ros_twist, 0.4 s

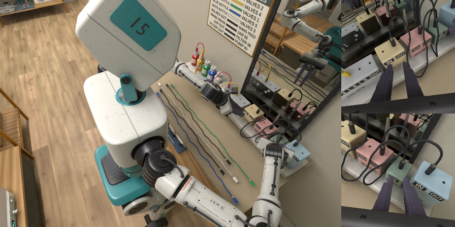R 625 -294 119, 69 24 -68, 41 -91 10, 23. L 590 -74 146, 70 -24 -67, -41 -91 -10, 23. Base. Camera -33 -473 942, 29 55 -78, 88 -48 -1

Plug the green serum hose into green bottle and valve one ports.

right_twist: {linear: {x: -0.086, y: -0.026, z: 0.012}, angular: {x: -0.50, y: 0.35, z: 0.36}}
right_gripper: {position: 0.023}
left_twist: {linear: {x: -0.180, y: 0.110, z: 0.014}, angular: {x: 0.49, y: 0.35, z: -0.35}}
left_gripper: {position: 0.023}
cmd_vel: {linear: {x: 0.000, y: 0.000}, angular: {z: 0.000}}
